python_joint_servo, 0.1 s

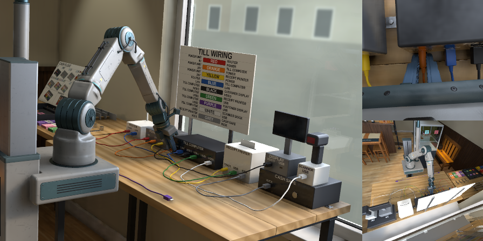R joints -32 43 -14 107 -19 4 41, 631 188 856, 49 2 -87, 3 -100 0, 12. Torso joints 520. Base. Camera -693 -1531 1410, 61 77 -19, 79 -61 7
arm.servo_j([-0.566, 0.742, -0.245, 1.866, -0.333, 0.067, 0.721])
arm.gripper.move(0.012)
torso.move(0.520)
base.move(0.000, 0.000, 0.000)

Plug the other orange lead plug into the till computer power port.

arm.servo_j([-0.569, 0.740, -0.247, 1.870, -0.334, 0.075, 0.720])
arm.gripper.move(0.025)
